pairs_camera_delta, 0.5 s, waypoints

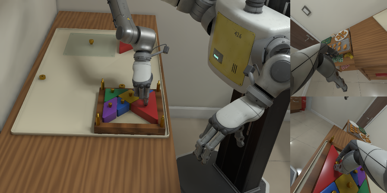R 2 14 1285, 1 84 55, -10 55 -83, 3, tips 16 36 134, 18 63 136, 7 48 68, -11 47 60. L 185 125 853, -6 82 57, 90 -20 39, 104, tips 9 10 133, 25 -112 135, 6 -113 135, -11 -113 131. Base. Camera 810, 6 -82 -57

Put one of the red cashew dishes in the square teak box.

R: position x=+1 y=-3 z=-2 grip=+9 thumb thumb_x=-1 thumb_y=-7 thumb_z=-1 index index_x=-1 index_y=+8 index_z=-1 middle middle_x=+0 middle_y=+0 middle_z=+2 ring ring_x=+0 ring_y=-2 ring_z=+4 | L: position x=+0 y=+0 z=+0 rotation rx=+0.0 ry=+0.2 rz=-0.3 | base forward=+0 left=+0 turn_left=+0.0
